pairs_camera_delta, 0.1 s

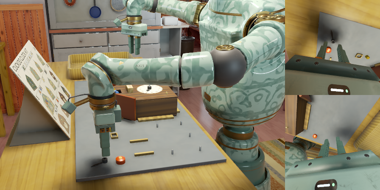R -35 -192 1318, 0 93 37, -76 -24 60, 23. L -100 139 794, 1 93 36, -22 -35 91, 33. Base. Camera 475, -1 -93 -36

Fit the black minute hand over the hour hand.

R: position x=+0 y=+0 z=+0 | L: position x=-1 y=+17 z=+9 rotation rx=+0.0 ry=+0.5 rz=+0.1 | base forward=+0 left=+0 turn_left=+0.0
